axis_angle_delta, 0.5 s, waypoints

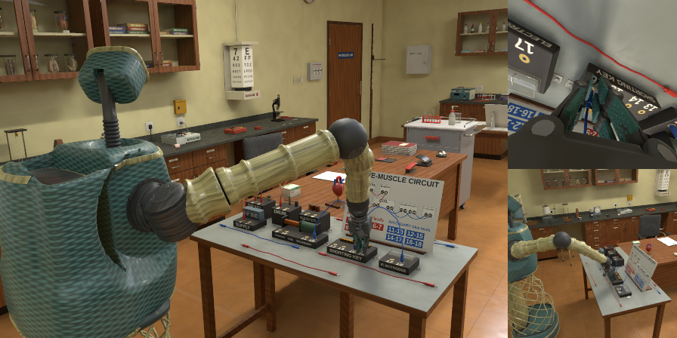R 894 -345 66, 33 7 -94, -23 97 -1, 11. Base. Camera -622 -1145 817, 72 65 -24, 66 -75 -4

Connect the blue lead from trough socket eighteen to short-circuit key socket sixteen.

position: -0.1 0.0 -1.4; rotation: -0.14 0.99 0.00 3.2; gripper: 0.6
base: 0.0 0.0 0.0
